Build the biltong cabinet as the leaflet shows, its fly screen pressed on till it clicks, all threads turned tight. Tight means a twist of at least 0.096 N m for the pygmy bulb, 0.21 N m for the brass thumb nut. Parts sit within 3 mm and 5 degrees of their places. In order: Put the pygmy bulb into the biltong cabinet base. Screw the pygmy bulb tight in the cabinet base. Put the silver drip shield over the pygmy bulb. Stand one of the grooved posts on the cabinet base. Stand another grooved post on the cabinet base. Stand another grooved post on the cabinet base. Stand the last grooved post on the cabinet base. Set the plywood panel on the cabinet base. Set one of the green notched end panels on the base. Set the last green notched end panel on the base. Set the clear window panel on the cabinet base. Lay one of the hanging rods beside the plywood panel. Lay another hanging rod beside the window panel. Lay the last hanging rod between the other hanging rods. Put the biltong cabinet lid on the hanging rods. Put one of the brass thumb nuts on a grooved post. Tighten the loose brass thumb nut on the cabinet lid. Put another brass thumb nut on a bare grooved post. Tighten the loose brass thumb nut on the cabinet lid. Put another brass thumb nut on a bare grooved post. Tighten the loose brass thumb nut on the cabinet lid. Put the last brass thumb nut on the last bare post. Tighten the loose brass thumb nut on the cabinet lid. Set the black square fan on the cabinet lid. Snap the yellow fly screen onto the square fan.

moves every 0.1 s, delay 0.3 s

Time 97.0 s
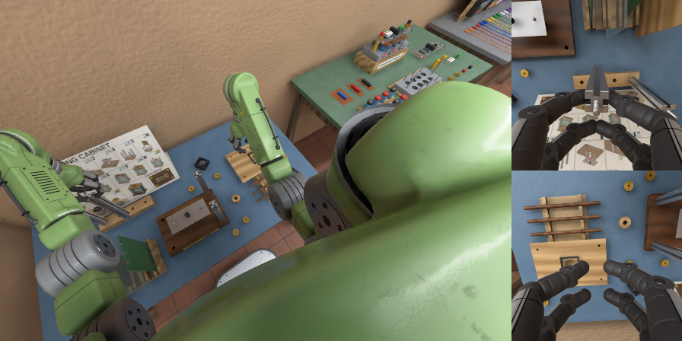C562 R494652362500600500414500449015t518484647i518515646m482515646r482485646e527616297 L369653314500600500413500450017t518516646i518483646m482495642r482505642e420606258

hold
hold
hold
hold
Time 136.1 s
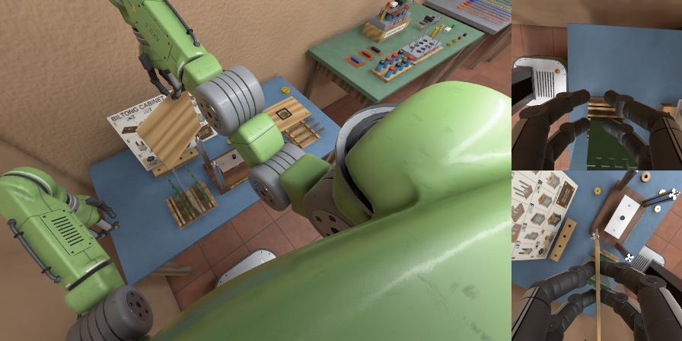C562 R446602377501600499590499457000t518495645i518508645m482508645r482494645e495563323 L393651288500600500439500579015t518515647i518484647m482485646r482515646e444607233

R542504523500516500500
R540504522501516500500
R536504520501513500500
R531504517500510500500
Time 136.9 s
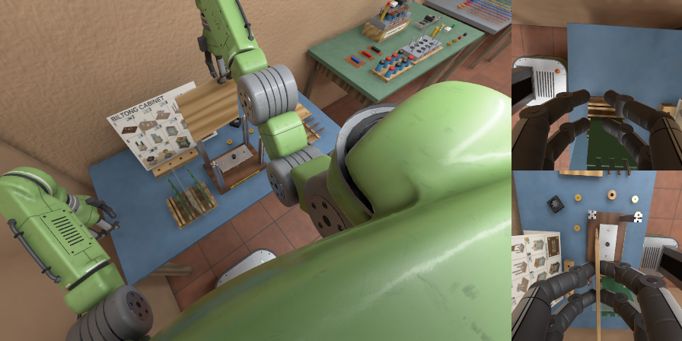C562 R478606397500600499563499422000t518495645i518508645m482508645r482494645e511568331 L393651288500600500439500579015t518515647i518484647m482485646r482515646e444607233

Rt500533476
hold
hold
hold
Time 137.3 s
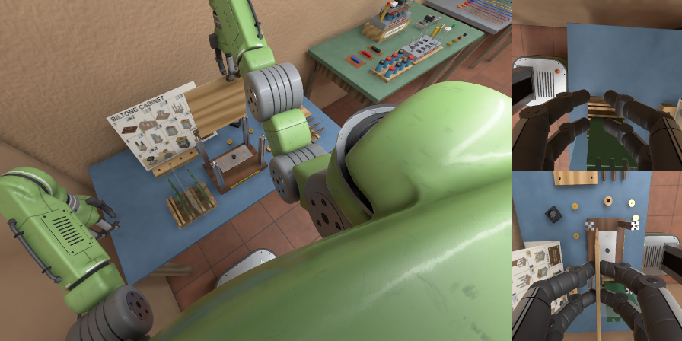C562 R484607400500600499558499418000t518495645i518508645m482508645r482494645e513569333 L393651288500600500439500579015t518515647i518484647m482485646r482515646e444607233

hold
R499500498
hold
hold
hold
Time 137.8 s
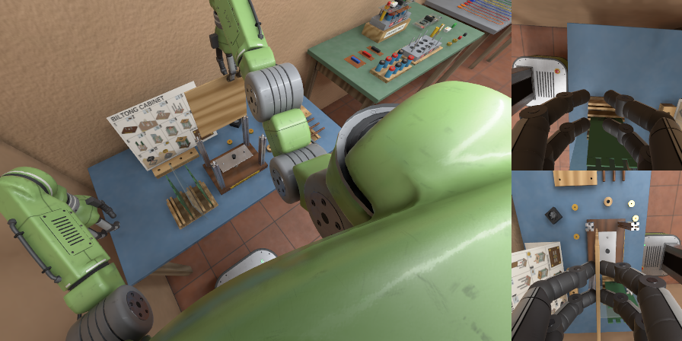C562 R484607401500600499558499418000t518495645i518508645m482508645r482494645e513569334 L393651288500600500439500579015t518515647i518484647m482485646r482515646e444607233

R497503501
R494507505
R493509507
R493509506500501501500
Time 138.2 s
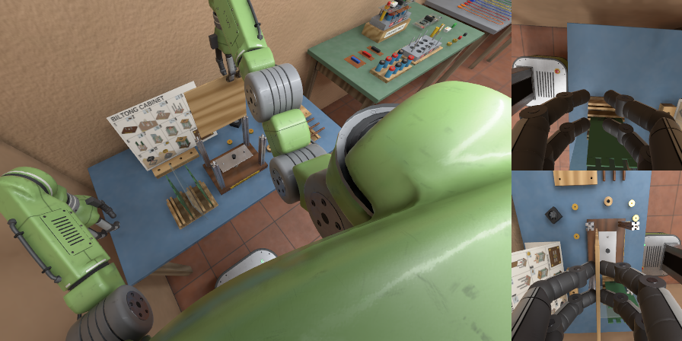C562 R484607401500600499558499418000t518495645i518508645m482508645r482494645e513569334 L393651288500600500439500579015t518515647i518484647m482485646r482515646e444607233

R496508503
R499506500501500501500
R500505498
R501505498
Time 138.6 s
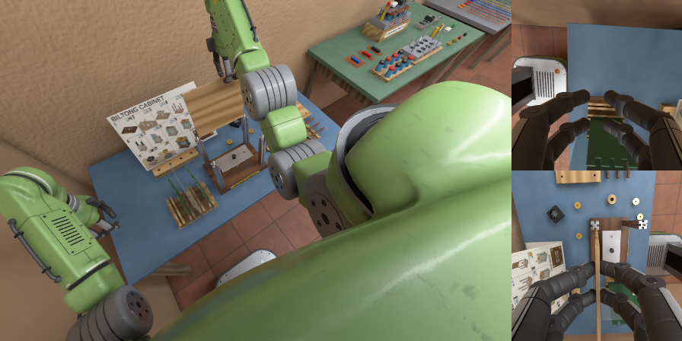C562 R480611404500600499557499418000t518495645i518508645m482508645r482494645e511571336 L393651288500600500439500579015t518515647i518484647m482485646r482515646e444607232

R501505498
R501504499
hold
hold
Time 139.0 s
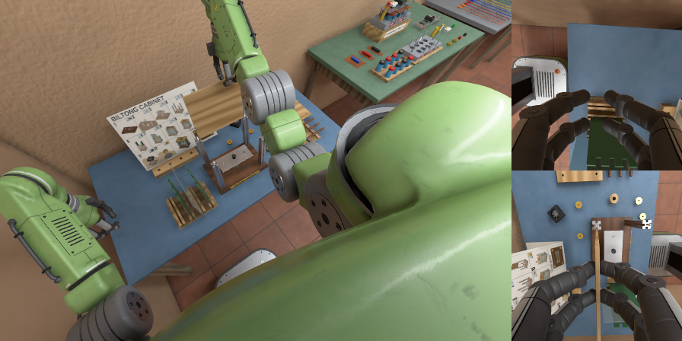C562 R480614404499600500557500418000t518495645i518508645m482508645r482494645e511575337 L393651288500600500439500579015t518515647i518484647m482485646r482515646e444607233

R500499498
hold
R501500498
R501507498
R501516498
